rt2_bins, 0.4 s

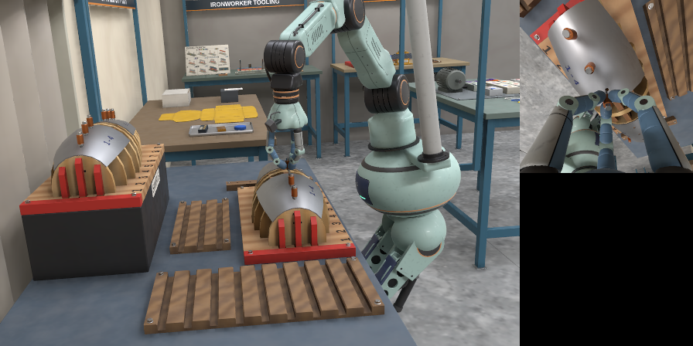R 352 460 176, -1 -5 -100, 49 -87 4, 8, tips 0 -10 146, 10 6 146, -12 7 146. Base. Camera 505 1695 517, -6 -96 -28, -100 8 -5

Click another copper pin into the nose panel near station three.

0 128 129 116 126 128 128 255 128 128 128 128 128 128 128 128 128 128 128 128
